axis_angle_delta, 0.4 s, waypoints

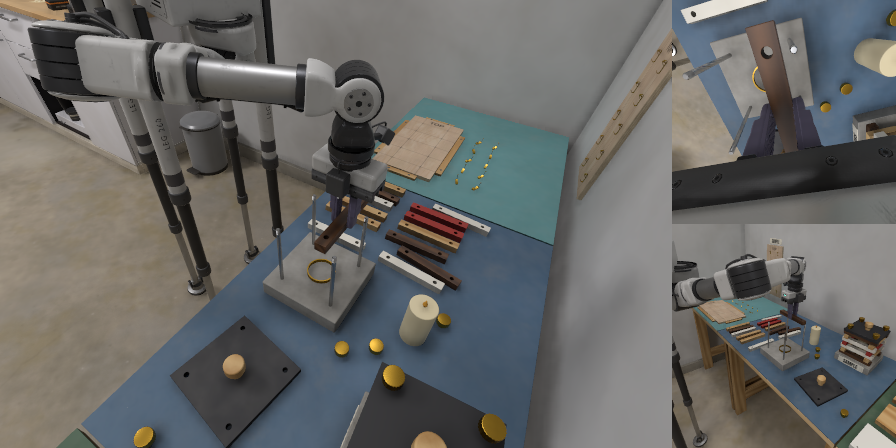R 681 -30 216, 0 0 -100, 95 31 0, 21. Base. Camera 985 -347 613, -52 51 -69, 66 75 6

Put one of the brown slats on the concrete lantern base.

position: 2.1 0.0 -0.2; rotation: 0.01 0.13 -0.99 0.4; gripper: 1.1
base: 0.0 0.0 0.0
